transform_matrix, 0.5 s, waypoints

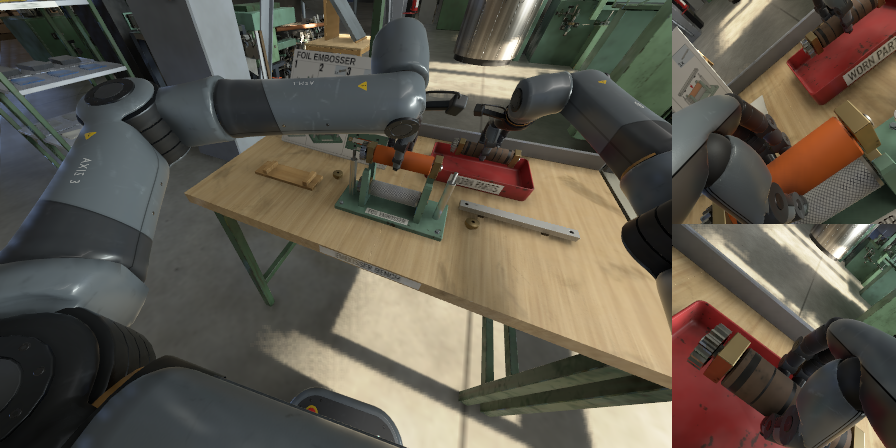R 826 -229 84, 9 -2 -100, 98 -15 9, 32, tips 17 23 124, 26 72 124, 6 71 125, -15 71 121. L 600 6 155, 0 0 -100, -99 16 0, 32, tips 16 -20 124, 26 -69 125, 6 -69 125, -15 -70 121. Base. Camera 130 21 423, 65 19 -74, 27 -96 0
right matrix: 0.151 0.984 0.092 0.826 0.989 -0.150 -0.016 -0.229 -0.002 0.093 -0.996 0.084; gripper: 0.032; thumb: 0.017 0.023 0.124; index: 0.026 0.072 0.124; middle: 0.006 0.071 0.125; ring: -0.015 0.071 0.121
left matrix: -0.161 -0.987 -0.005 0.600 -0.987 0.161 0.000 0.006 0.001 0.005 -1.000 0.155; gripper: 0.032; thumb: 0.016 -0.020 0.124; index: 0.026 -0.069 0.125; middle: 0.006 -0.069 0.125; ring: -0.015 -0.070 0.121
base: 0.000 0.000 0.000

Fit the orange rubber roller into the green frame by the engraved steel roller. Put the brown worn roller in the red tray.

right matrix: 0.151 0.984 0.095 0.825 0.989 -0.150 -0.017 -0.229 -0.002 0.096 -0.995 0.060; gripper: 0.017; thumb: 0.020 0.061 0.109; index: 0.024 0.052 0.118; middle: 0.006 0.058 0.121; ring: -0.015 0.064 0.119
left matrix: -0.178 -0.984 -0.003 0.600 -0.984 0.178 -0.009 0.006 0.009 0.001 -1.000 0.146; gripper: 0.017; thumb: 0.019 -0.054 0.113; index: 0.025 -0.051 0.120; middle: 0.006 -0.057 0.120; ring: -0.015 -0.065 0.120
